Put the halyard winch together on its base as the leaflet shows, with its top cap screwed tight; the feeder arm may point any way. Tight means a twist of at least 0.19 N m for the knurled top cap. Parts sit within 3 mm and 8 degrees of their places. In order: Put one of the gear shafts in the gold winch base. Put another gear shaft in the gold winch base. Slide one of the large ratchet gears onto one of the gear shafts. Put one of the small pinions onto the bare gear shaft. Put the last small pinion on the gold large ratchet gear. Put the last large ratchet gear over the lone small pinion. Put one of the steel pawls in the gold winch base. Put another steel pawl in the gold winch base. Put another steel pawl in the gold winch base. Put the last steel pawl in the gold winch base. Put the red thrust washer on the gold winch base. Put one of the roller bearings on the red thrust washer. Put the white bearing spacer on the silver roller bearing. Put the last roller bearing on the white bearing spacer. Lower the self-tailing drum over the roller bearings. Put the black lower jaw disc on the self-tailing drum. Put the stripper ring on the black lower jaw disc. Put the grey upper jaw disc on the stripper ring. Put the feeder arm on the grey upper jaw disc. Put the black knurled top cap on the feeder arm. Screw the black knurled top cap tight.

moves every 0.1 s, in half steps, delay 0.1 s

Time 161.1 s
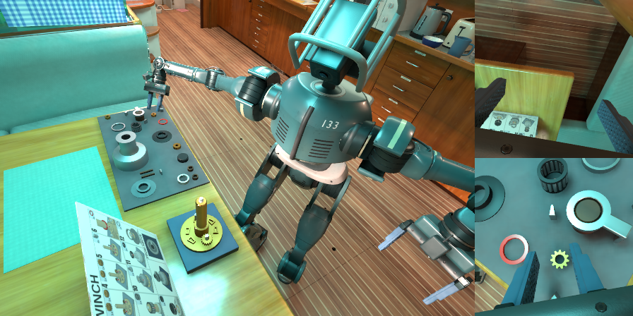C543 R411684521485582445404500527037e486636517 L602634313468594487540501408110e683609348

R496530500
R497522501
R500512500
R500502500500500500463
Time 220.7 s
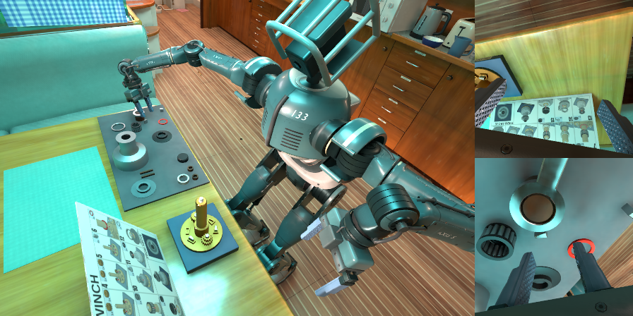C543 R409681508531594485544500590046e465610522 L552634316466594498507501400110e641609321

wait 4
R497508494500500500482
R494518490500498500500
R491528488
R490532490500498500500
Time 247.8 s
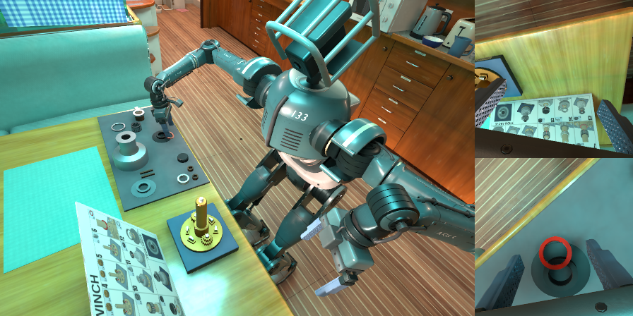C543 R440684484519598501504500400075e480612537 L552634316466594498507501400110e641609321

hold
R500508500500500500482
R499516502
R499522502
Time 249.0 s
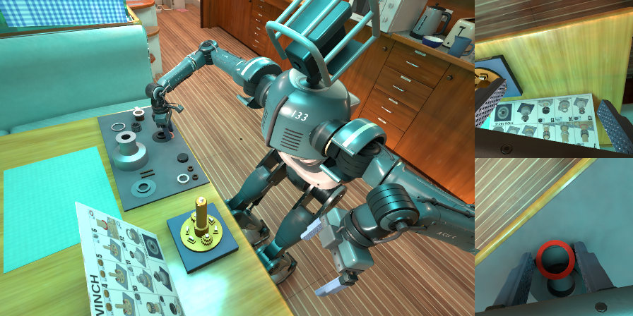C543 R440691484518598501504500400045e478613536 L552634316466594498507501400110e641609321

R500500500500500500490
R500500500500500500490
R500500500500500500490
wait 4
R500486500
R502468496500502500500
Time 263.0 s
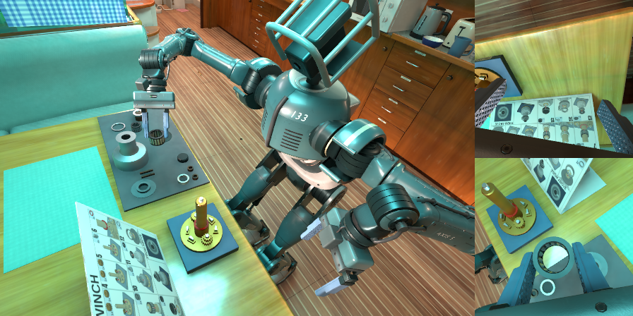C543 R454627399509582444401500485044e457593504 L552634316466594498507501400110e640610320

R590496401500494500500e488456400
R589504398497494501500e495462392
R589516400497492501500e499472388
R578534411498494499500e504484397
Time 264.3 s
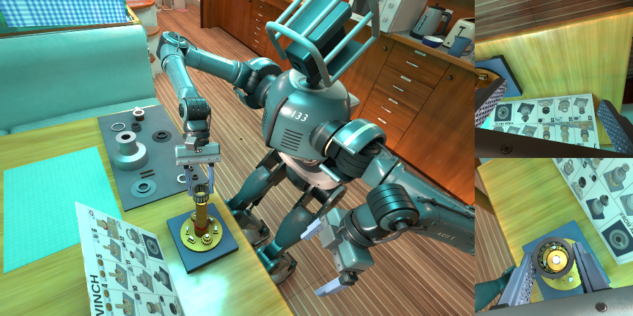C543 R489639361514582445403500475044e454584461 L552634316466594498507501400110e640610321

R498508499
R499510502
R501510503
R501510503
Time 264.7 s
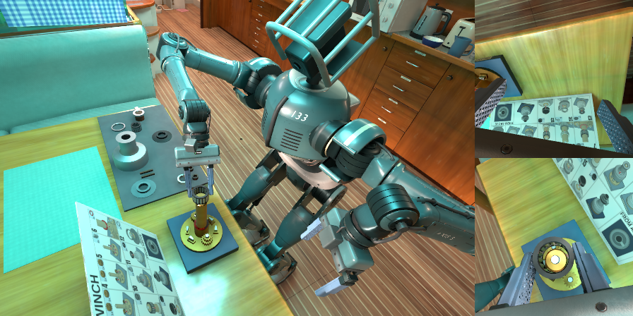C543 R489641361514582445403500475044e454584461 L552634316466594498507501400110e640610321

R500510500
R500510500
R500510500
R500510500
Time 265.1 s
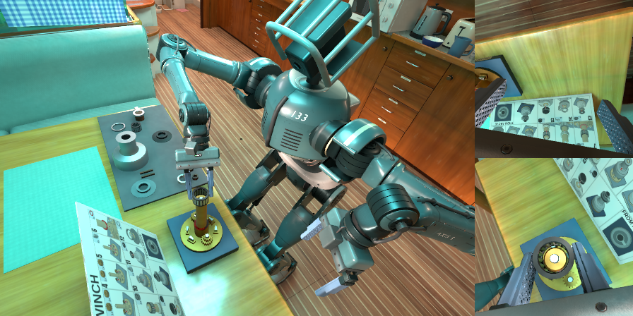C543 R489643361514582445403500475044e454585461 L552634316466594498507501400110e640610321

R500510500
R500512500
R500510500
hold
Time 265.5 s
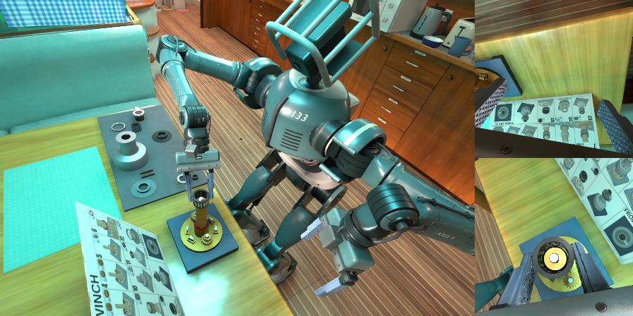C543 R489645361514582445403500475044e454586461 L552634316466594498507501400110e640610321

hold
hold
R498510499
R498520499
R497532501
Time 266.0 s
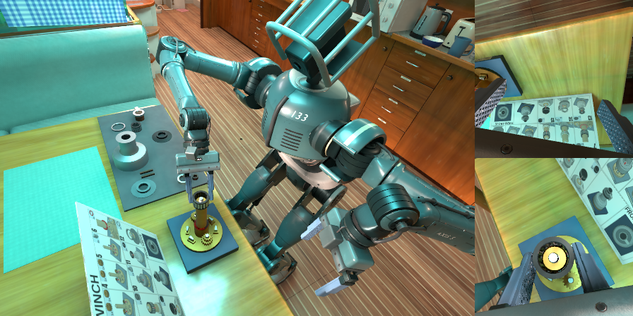C543 R489647361514582445403500475044e453587460 L552634316466594498507501400110e640610321

R497542501
R498548499e498512492
R497550501
R497548501
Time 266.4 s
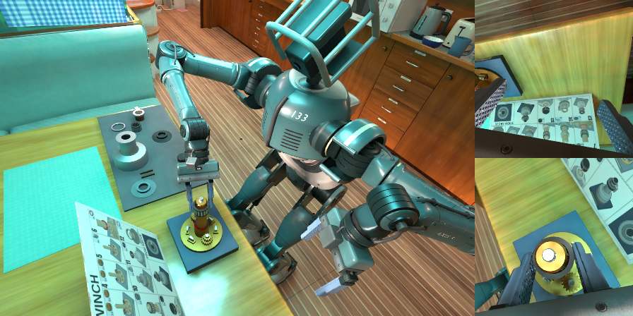C543 R489656361514582445403500475044e453590459 L552634316466594498507501400110e640610321

R497550501
R497548501
R497546501
R497538501
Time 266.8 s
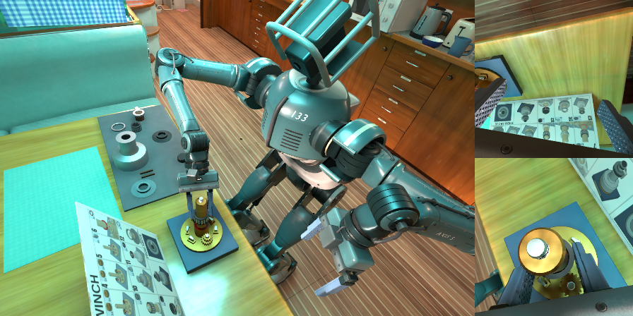C543 R489666361514582445403500475044e452595457 L552634316466594498507501400110e640610321

R497526501
R497514501
R497506501499500502515
R497500501499500502513
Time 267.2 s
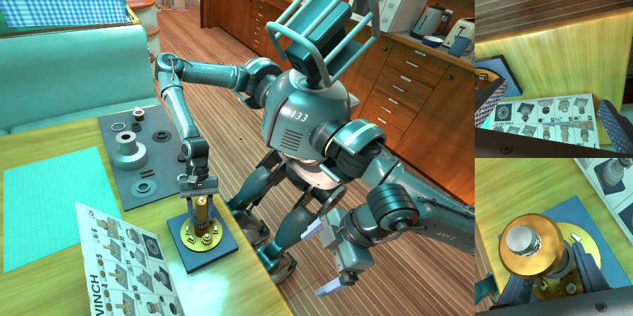C543 R489671361514582445403500475044e451599456 L552634316466594498507501400110e640610321

hold
hold
R500498500
R498486508
R495470522e498474529
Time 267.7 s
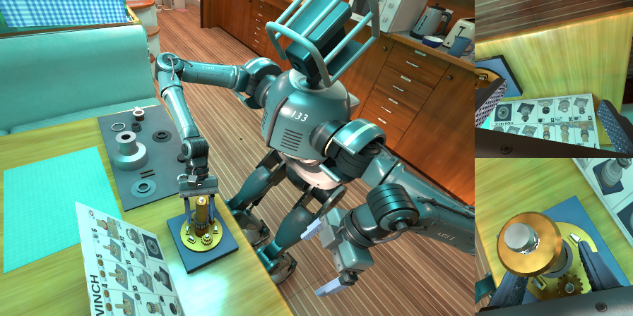C543 R489671362514582444403500475057e451598456 L552634316466594498507501400110e640610321

R487458541500494500500
R480454557501486498517
R471468575501470498500
R463488589500456500500e488556610
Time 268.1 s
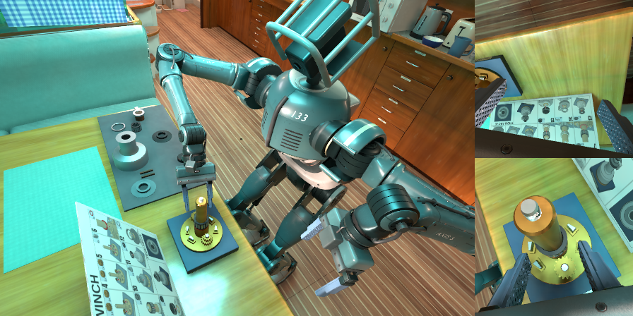C543 R486663370517582445404500471062e451594466 L552634316466594498507501400110e640610321

R457504600500446500500e493586613
R452518608502440501500e505574599
R448532613502434501500e512552577 Le501498503
R449542611503432499500e512538554
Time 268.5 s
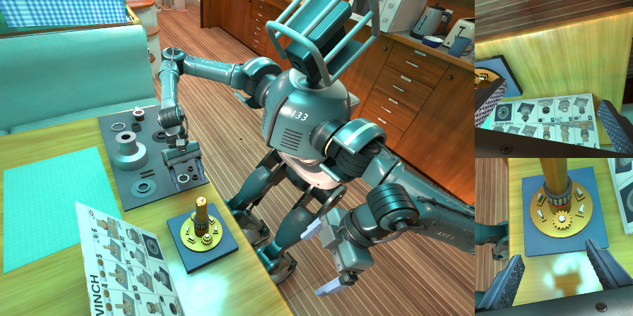C543 R477663390535582455422499438074e450607490 L552634316466594498507501400110e641610321

R449554606501434498500e509530530
R454570598501438498500
R463570576502450501500
R478560545502470501500
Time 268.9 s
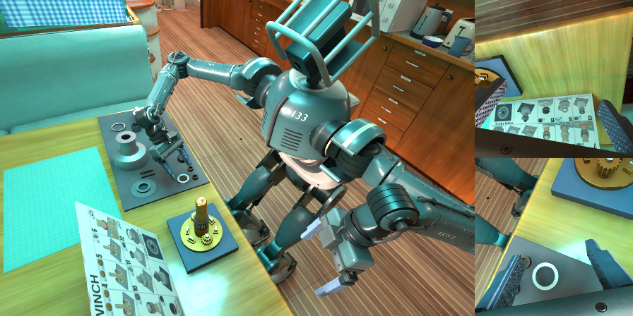C543 R466673413553582476460499409074e452614499 L552634316466594498507501400110e641609321

R491542520502488501500
R499520506502496501500
hold
R498500499
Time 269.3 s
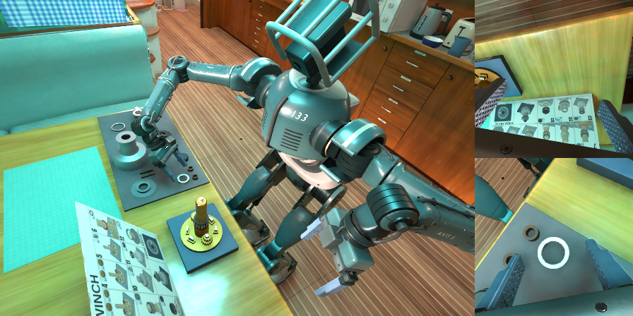C543 R463682419555582484473500404074e452618498 L552634316466594498507501400110e641609321

hold
R500504500500498500482
R504508500500496500500
R508514502500490500500
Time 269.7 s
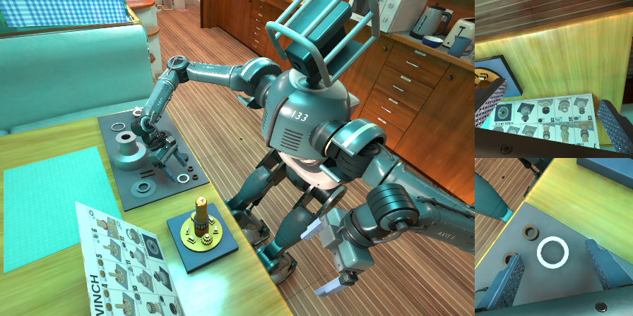C543 R463683419555582485473500404074e452618498 L552634316466594498507501400110e641609321

R512518502500484500500
R512522502500482500500
R509526500500488500500
R504526500500494500500
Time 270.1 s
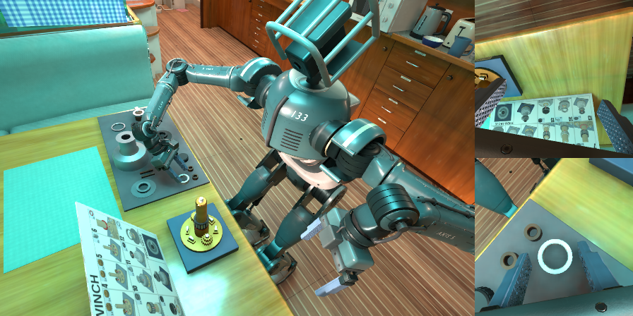C543 R466686419557582490483500401056e451619495 L552634316466594498507501400110e641609321

R502524501
R502518501
R500508500
R500502500502500501460
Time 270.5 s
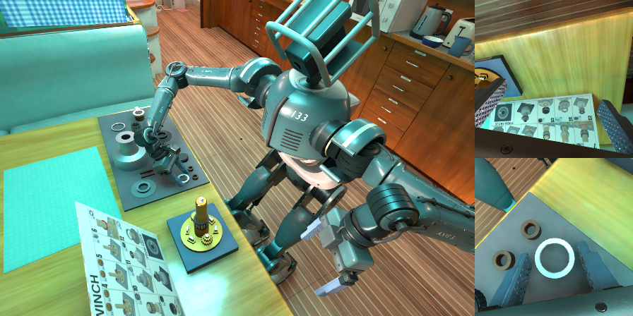C543 R466691419557582492486500401056e451622493 L552634316466594498507501400110e641609321

R500500500500500500460
R500500500500500500460
R500500500500500500460
R500500500500500500490
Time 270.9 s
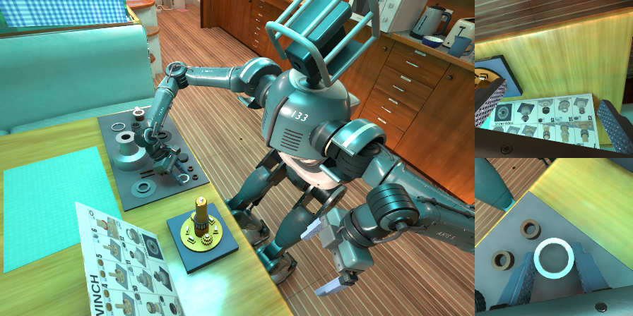C543 R466691419557582492486500401044e451622493 L552634316466594498507501400110e641609321

R500500500500500500490
R500500500500500500490
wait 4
R502484496
R504468489
R511446467e493476480
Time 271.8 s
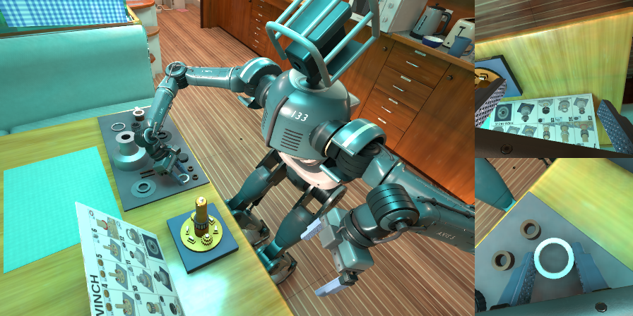C543 R466690419557582492486500401043e451621493 L552634316466594498507501400110e641609321

R521430445e489470462
R529418429500498500500e488468443
R534414421
R534414416
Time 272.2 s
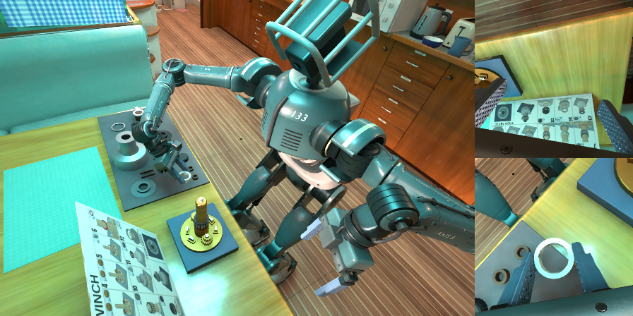C543 R470676409556582493487500401043e449615486 L552634316466594498507501400110e641609321

R535416414498498499500
R536416413
R539418412500498500500e508460413
R537422411e516458408
